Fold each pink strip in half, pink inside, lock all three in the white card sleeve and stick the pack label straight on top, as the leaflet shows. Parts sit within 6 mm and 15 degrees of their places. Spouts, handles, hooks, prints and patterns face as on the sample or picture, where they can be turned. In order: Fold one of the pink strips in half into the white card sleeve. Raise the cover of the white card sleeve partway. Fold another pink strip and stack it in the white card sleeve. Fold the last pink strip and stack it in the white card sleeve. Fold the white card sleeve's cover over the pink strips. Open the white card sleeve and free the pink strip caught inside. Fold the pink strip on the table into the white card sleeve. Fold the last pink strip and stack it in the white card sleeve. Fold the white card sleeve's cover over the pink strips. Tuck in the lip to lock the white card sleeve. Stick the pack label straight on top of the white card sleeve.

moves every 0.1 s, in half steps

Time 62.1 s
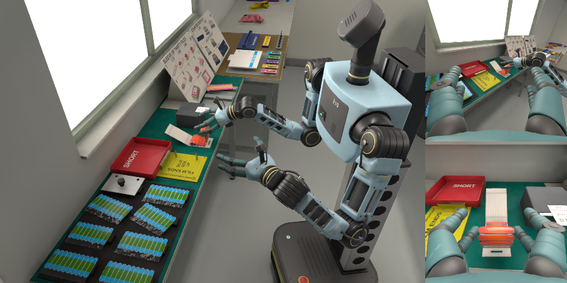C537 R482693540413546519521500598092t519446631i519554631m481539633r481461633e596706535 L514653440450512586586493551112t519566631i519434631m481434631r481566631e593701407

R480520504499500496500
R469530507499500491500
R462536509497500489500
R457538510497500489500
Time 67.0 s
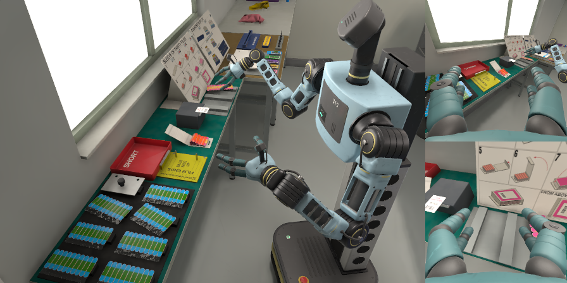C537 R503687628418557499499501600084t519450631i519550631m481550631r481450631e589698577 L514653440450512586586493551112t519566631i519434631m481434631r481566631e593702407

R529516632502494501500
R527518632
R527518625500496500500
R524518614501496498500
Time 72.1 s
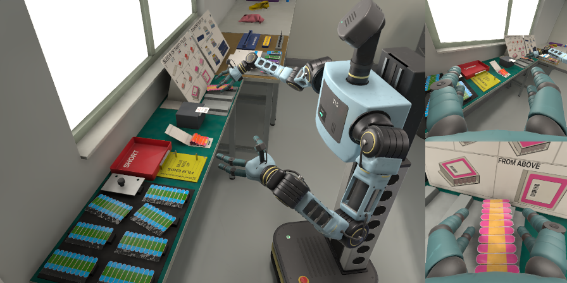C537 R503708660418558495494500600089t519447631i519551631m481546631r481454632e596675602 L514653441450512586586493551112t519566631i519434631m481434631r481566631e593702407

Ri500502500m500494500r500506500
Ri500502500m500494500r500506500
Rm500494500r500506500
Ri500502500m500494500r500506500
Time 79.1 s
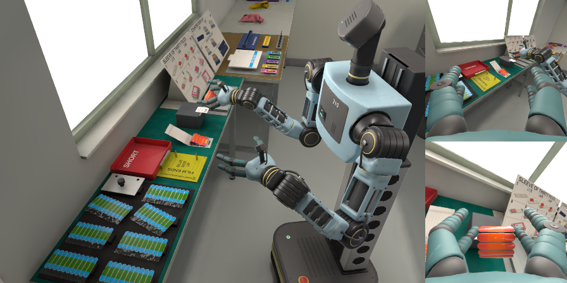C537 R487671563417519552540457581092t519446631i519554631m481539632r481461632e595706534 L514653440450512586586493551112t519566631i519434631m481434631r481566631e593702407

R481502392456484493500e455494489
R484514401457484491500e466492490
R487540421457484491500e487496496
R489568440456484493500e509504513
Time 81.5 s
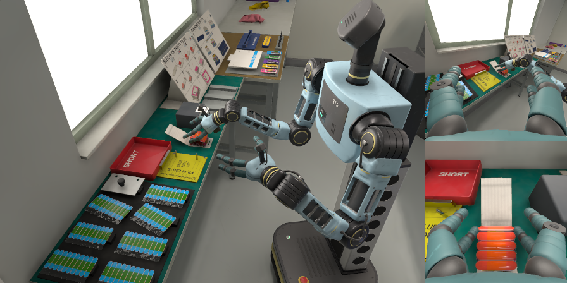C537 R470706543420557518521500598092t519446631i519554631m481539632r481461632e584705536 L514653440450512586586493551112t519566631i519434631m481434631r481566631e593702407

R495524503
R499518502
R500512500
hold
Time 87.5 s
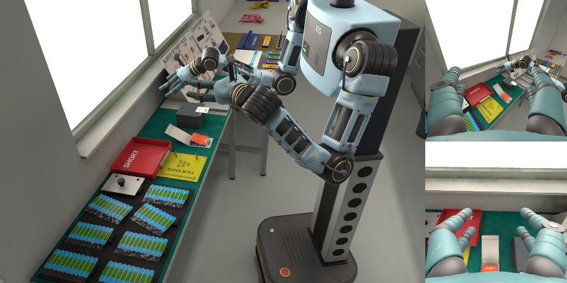C537 R449654554420558517521500598079t519453631i519547631m481546632r481453631e562650549 L494598452450512586586493551112t519566631i519434631m481434631r481566631e571646420

B543469501
R507494498 B535474501
B525481500
B514490500
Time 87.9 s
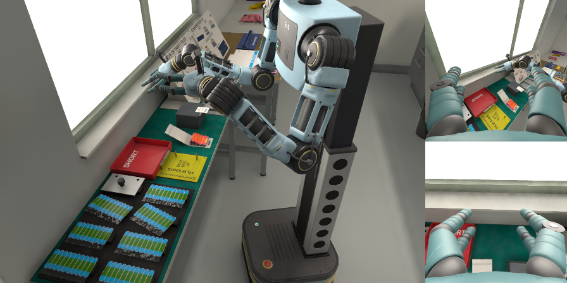C537 R430655565420558517521500598079t519453631i519547631m481546632r481453631e545650559 L475598463450512586585492551112t519566631i519434631m481434631r481566631e554647430

hold
hold
hold
hold
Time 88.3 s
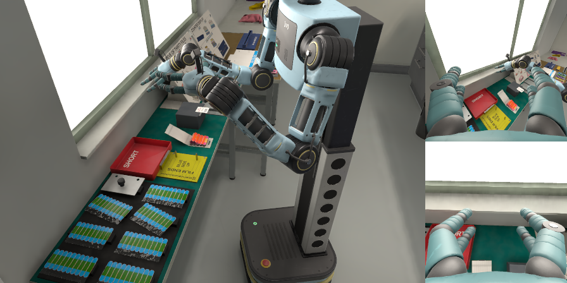C537 R429653565420557517521500598079t519453631i519547631m481546632r481453631e544650559 L475598463450512586586493551112t519566631i519434631m481434631r481566631e553647430

hold
hold
hold
hold
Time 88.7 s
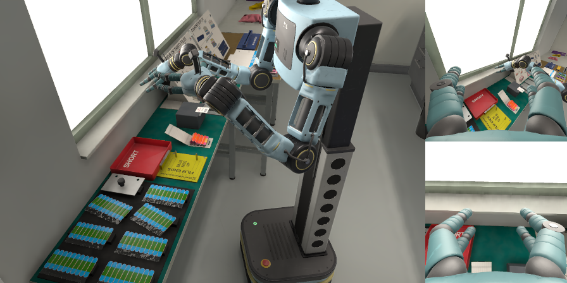C537 R428654566420558517521500598079t519453631i519547631m481546632r481453631e544650559 L474598463450512586585493551112t519566631i519434631m481434631r481566631e553647430

hold
hold
hold
hold
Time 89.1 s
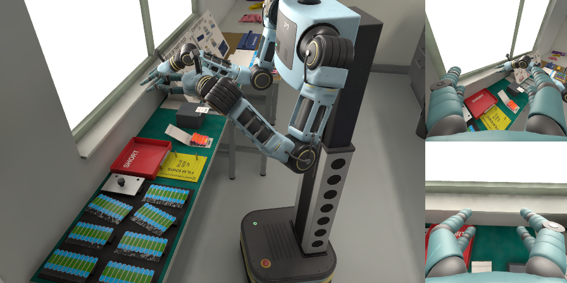C537 R428654566420557517521500598079t519453631i519547631m481546632r481453631e544650559 L474598463450512586585493551112t519566631i519434631m481434631r481566631e553647430

R507510496504488493500t500511500i500488500m500490499r500511500
R513518491508478486500
R518528489512468481500t500511500i500488500m500489500r500511500
R519532487513464477500t500511500i500488500m500488500r500511500
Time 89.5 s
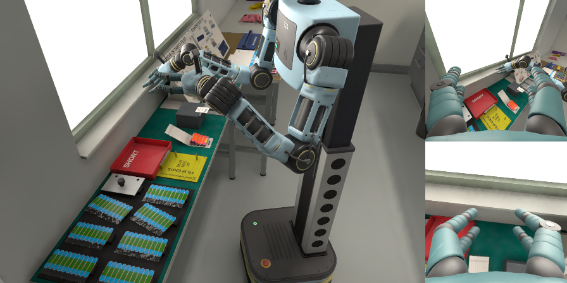C537 R430657564422562512511495599058t519463631i519537631m481538631r481462631e544650562 L474598463450512586585493551112t519566631i519434631m481434631r481566631e553647430

R519534485514460475500t500512500i500488500m500488500r500512500
R519534485514460475500t500512500i500488500m500488500r500512500
R519534485514460475500t500513500i500488500m500488500r500513500
R520534483512460474500t500506500i500494500m500494500r500506500
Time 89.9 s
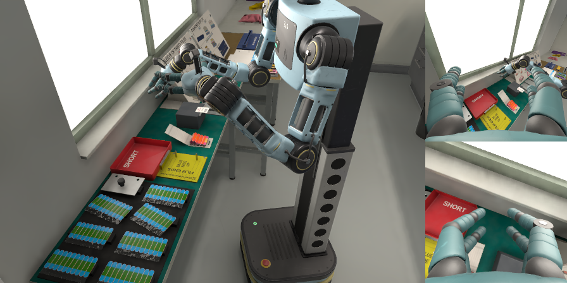C537 R433663561430572501487487598032t519477631i519525631m481525631r481475631e543650569 L474598463450512586585493551112t519566631i519434631m481434631r481566631e553647430

R520534483512460474500t500506498i500492498m500492498r500508498
R520534483514460475500t500504500i500495500m500495500r500505500
R520534483514460475500t500505499i500493498m500493498r500508498
R520534483514460475500t500509497i500487496m500487496r500514495
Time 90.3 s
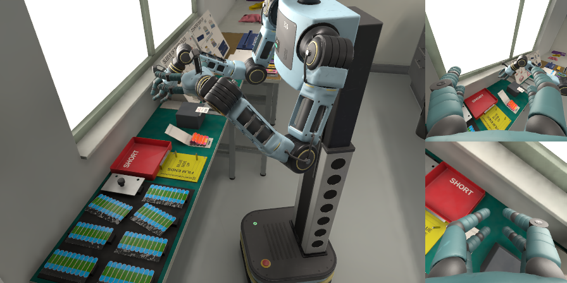C537 R436668559441580493466483592020t519483631i519518630m481519631r481481631e539649573 L474598463450512586585493551112t519566631i519434631m481434631r481566631e553647430

R517534484514460475500t500502500i500498500m500498500r500503500
R518534482514460475500t500505498i500492497m500492497r500508497
R518534482514460475500t500495502i500505503m500505503r500494503
R518534481514460475500
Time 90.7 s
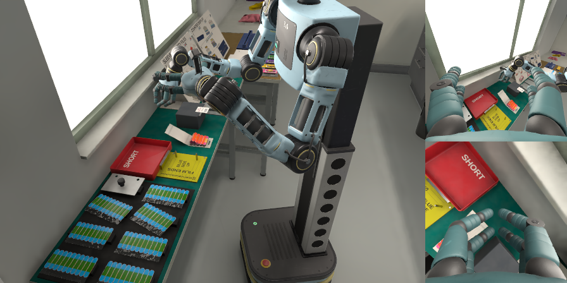C537 R439675555458590488441482578007t519488629i519511629m481511629r481490629e535647576 L474598463450512586585493551112t519566631i519434631m481434631r481566631e553647430

R518534482514460475500
R518536482514462475500t500498501m500503501
R518536482514462475500
R516534482514462475500i500501500
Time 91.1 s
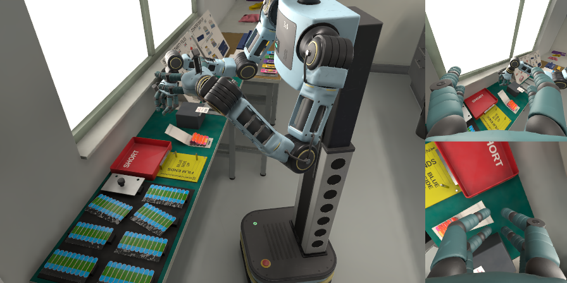C537 R442682552474596488422487561017t519483631i519516631m481516631r481484631e529645577 L474598463450512585585493551112t519566631i519434631m481434631r481566631e553647430

R513536483514460475500
R511536485514460473500
R505538489514460473500
R500538494514462475500
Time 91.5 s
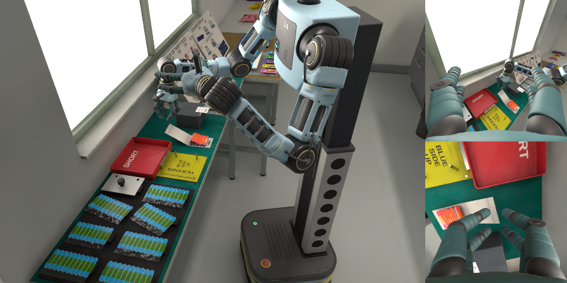C537 R444688549491599492409495541017t519483631i519516631m481516631r481484631e522641575 L474598463450512585585493551112t519566631i519434631m481434631r481566631e553647430

R495538496511464478500
R494532498510468480500
R496520501
hold
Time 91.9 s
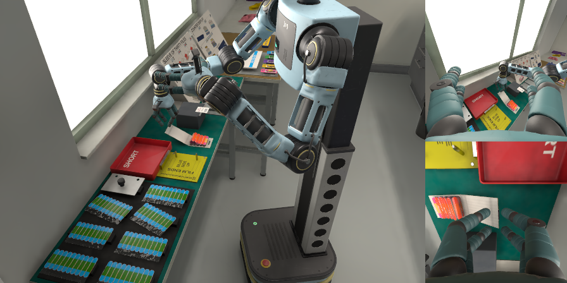C537 R443694549504600498403505523017t519483631i519517631m481516631r481484631e514635572 L474598463450512585585493551112t519566631i519434631m481434631r481566631e553647430

hold
R502500501500498500500
hold
hold
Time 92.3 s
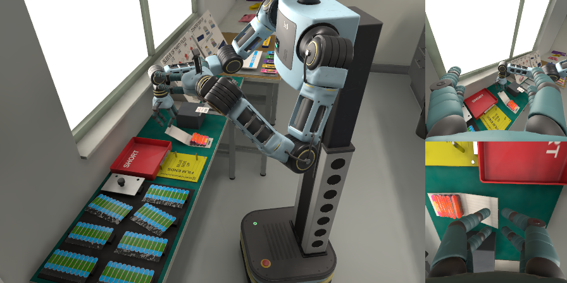C537 R443695549505600499403505522017t519483631i519517631m481516631r481484631e514635572 L474598463450512586585493551112t519566631i519434631m481434631r481566631e553647430

hold
R496512501
R493526502
R498540501499500491500
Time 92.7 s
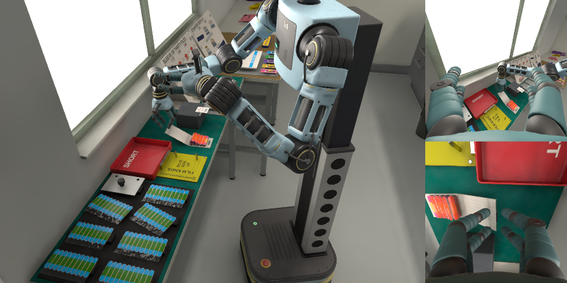C537 R442697549505600499403505522017t519483631i519517631m481516631r481484631e513634571 L474598463450512586585493551112t519566631i519434631m481434631r481566631e553647430

R509544499496500480500
R518538497495500475500
R525528495494498477500
hold
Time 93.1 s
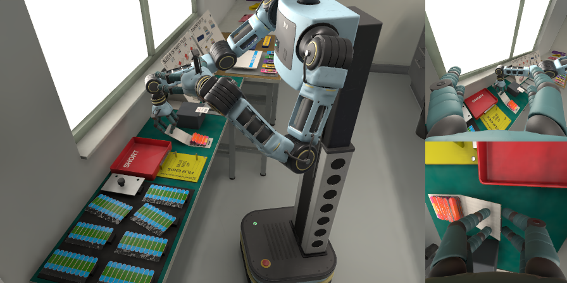C537 R445704548519598496404519521017t519483631i519517631m481516631r481484631e507628566 L474598463450512585585493551112t519566631i519434631m481434631r481566631e553647430

R513504498
hold
R506498502
hold
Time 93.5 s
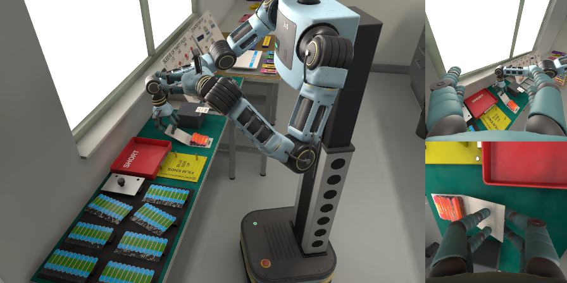C537 R446704548520598496404520520017t519483631i519517631m481516631r481484631e506628566 L474598463450512586585493551112t519566631i519434631m481434631r481566631e553647430

hold
hold
R506494502503502511500
R510490501505502525500
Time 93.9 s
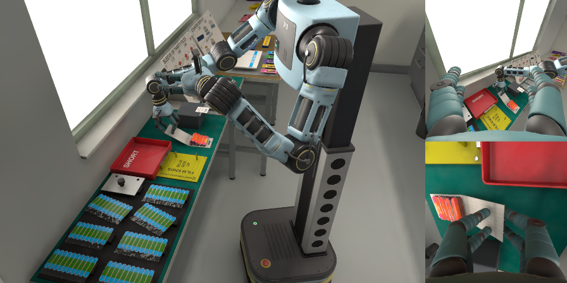C537 R445704548517599496404517521017t519483631i519517631m481516631r481484631e508629566 L474598463450512586585493551112t519566631i519434631m481434631r481566631e553647430

R515486498508500536500
R519484499510500543500
R520484498509500545500
R520486498509500547500e576544544
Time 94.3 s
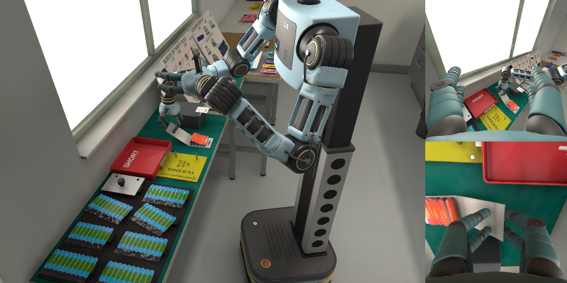C537 R447702548493600502403493521018t519483631i519517631m481517631r481484631e521640573 L474598463450512586586493551112t519566631i519434631m481434631r481566631e553647430

R520486496509500547500
R520486496509500547500
R520488496509500545500
R520488496509500545500
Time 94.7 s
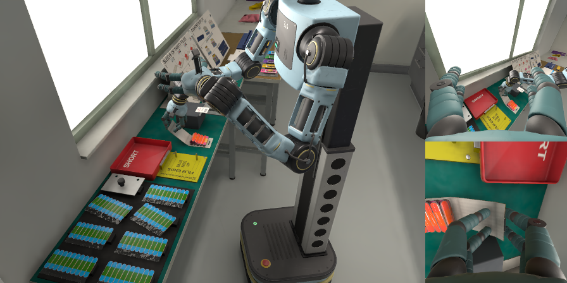C537 R449700548470595507407470521019t519483631i519518632m481518631r481483631e533646580 L474598463450512586586493551112t519566631i519434631m481434631r481566631e553646430

R522490496509500547500i500498499
R522492496511500547500t500501500m500498499
R522492496511500547500i500497499
R522492496511500547500m500497499
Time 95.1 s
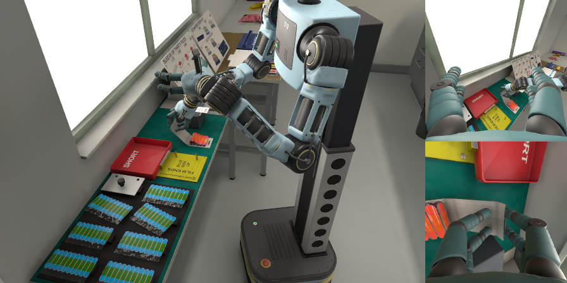C537 R453697547444582513420443518018t519484631i519518632m481518631r481484631e544648584 L474598463450512586586493551112t519566631i519434631m481434631r481566631e553646430

R520494496509498547500
R522494496509498547500i500497499
R522496496511500547500i500496499m500497499r500499500
R522496496511500547500t500499500
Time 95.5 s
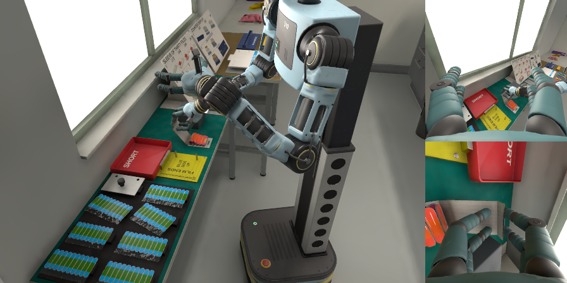C537 R455696546425564517438423514017t519484631i519517631m481517631r481484631e554649586 L474598463450512586586493551112t519566631i519434631m481434631r481566631e553646430

R522498496511500547500
R523500494511498547500i500497498m500497499e532502499
R521500494510498543500
R521500494508498536500
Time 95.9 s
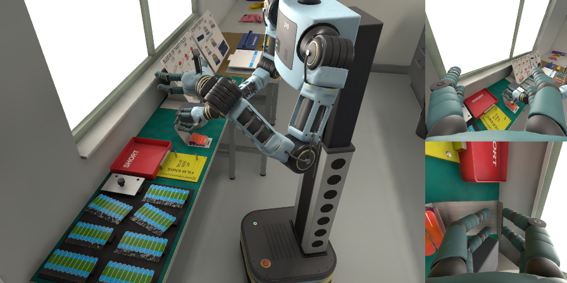C537 R458695546411542520459409509017t519484631i519517631m481517631r481484631e560650586 L474598463450512586585493551112t519566631i519434631m481434631r481566631e553647430

R531498493503498518500i500497499r500498501
R545494491500500500500
R567494487496500484500
R584498484495500475500r500501500
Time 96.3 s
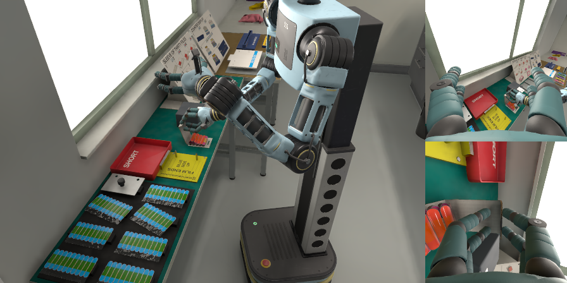C537 R466694544411542519459409509017t519483631i519517631m481517631r481482631e564649586 L474598463450512586585493551112t519566631i519434631m481434631r481566631e553647430

R596508481493500469500r500501500
R596520481494500465500
R589536483493500462500i500497500
R577546486491500460500e525494501
